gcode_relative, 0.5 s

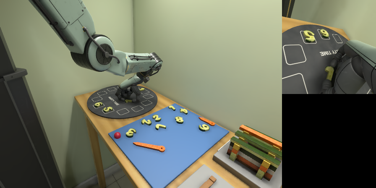R 122 473 866, -2 0 -100, -100 -8 2, 23, tips 22 27 128, 22 85 130, 8 52 87, -14 49 77. Base. Camera 415 -185 1270, -28 85 -44, 95 32 0

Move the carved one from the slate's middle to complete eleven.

G91 G1 X0.3 Y-0.3 Z11.1 A0.0 B0.0 C0.0 S18.2
M100 (thumb) 1.0 2.1 -0.8
M100 (index) 0.0 -0.9 -0.2
M100 (middle) 0.0 0.2 -5.5
M100 (ring) 0.0 1.1 -3.5
